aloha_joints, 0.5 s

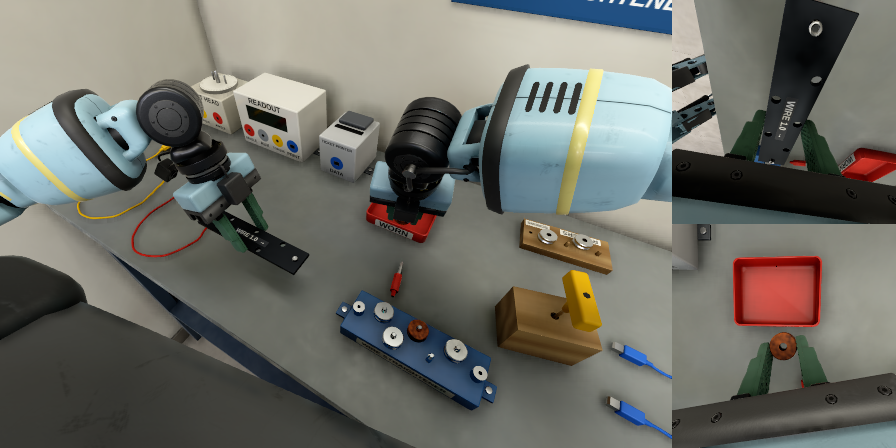R joints 128 3 -112 85 -95 66 80, 549 44 89, 34 2 -94, 8 -100 0, 29. L joints 77 64 -50 117 95 -90 -52, 417 272 90, -7 -34 -94, 98 -17 -1, 43. Torso joints 428. Base. Camera 175 28 483, 61 23 -76, 36 -93 0
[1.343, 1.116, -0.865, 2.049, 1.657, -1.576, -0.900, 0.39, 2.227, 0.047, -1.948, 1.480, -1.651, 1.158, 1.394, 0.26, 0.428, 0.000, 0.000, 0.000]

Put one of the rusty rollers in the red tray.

[1.343, 1.117, -0.864, 2.050, 1.658, -1.576, -0.899, 0.28, 2.069, -0.113, -1.932, 1.021, -1.621, 1.098, 1.031, 0.16, 0.428, 0.000, 0.000, 0.000]
